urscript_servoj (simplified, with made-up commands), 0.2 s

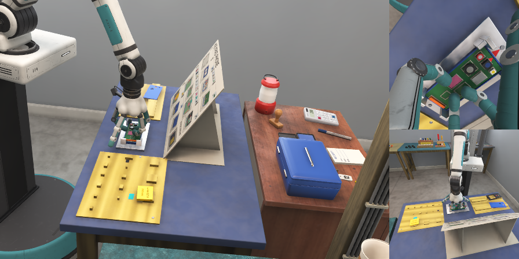R joints 2 33 119 5 28 -16, 511 -3 20, 0 4 -100, 99 17 1, 22, tips 0 -20 133, 110 -36 132, 11 15 133, -11 15 132, -113 -36 129. Torso joints 675. Base. Camera 1024 -1135 786, -21 84 -51, 94 31 12
servoj([0.0332, 0.5787, 2.0746, 0.0941, 0.4916, -0.2855])
rq_move(219)
set_thumb([0.000, -0.020, 0.133])
set_index([0.110, -0.036, 0.132])
set_middle([0.011, 0.015, 0.133])
set_ring([-0.011, 0.015, 0.132])
set_little([-0.113, -0.036, 0.129])
set_torso([0.675])
set_base([0.000, 0.000, 0.0000])

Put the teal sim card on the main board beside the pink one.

servoj([0.0643, 0.5376, 2.0644, 0.0881, 0.5279, -0.3097])
rq_move(190)
set_thumb([0.000, -0.030, 0.133])
set_index([0.114, -0.037, 0.128])
set_middle([0.017, 0.023, 0.133])
set_ring([-0.018, 0.024, 0.132])
set_base([0.000, 0.000, 0.0001])
